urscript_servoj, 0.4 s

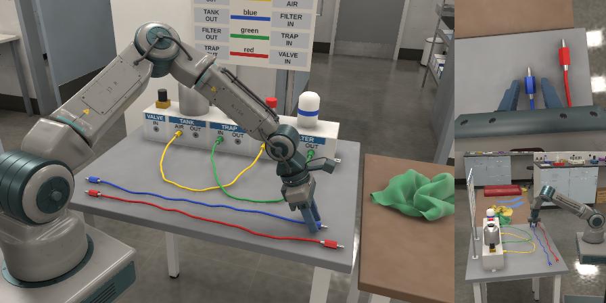R joints -5 59 -54 101 60 28 0, 526 -368 856, 10 -41 -91, -97 -25 0, 36. Torso joints 530. Base. Camera -237 -601 1450, 75 48 -46, 54 -84 1
servoj([-0.0826, 1.0384, -0.9346, 1.7629, 1.0457, 0.4929, -0.0053])
rq_move(171)
set_torso([0.530])
set_base([0.000, 0.000, 0.0000])

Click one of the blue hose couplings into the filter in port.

servoj([-0.0835, 1.0377, -0.9364, 1.7624, 1.0436, 0.4948, -0.0036])
rq_move(254)
set_base([0.000, 0.000, 0.0002])
